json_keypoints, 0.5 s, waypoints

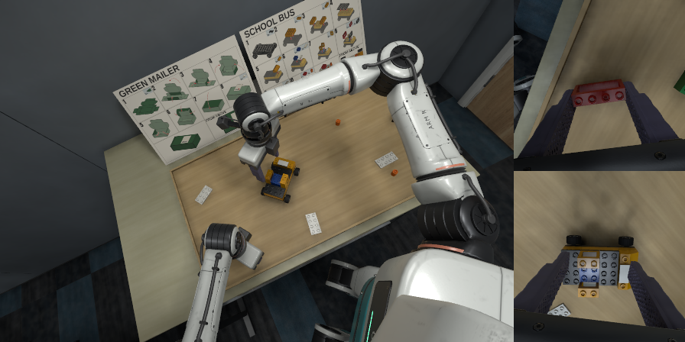R 458 -319 133, 0 0 -100, -13 -99 0, 78. L 447 -72 36, 0 0 -100, 98 -19 0, 63. Base. Camera 266 -53 811, 29 -32 -90, -92 -35 -17
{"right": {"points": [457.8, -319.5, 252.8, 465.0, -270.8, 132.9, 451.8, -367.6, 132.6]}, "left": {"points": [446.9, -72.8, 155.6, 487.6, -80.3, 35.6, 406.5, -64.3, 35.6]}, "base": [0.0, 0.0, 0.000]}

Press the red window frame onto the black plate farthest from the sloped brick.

{"right": {"points": [472.9, -365.8, 254.0, 496.3, -322.7, 134.1, 449.4, -408.3, 133.9]}, "left": {"points": [446.9, -72.8, 154.1, 482.9, -79.3, 34.2, 411.3, -65.3, 34.1]}, "base": [0.0, -0.1, 0.000]}
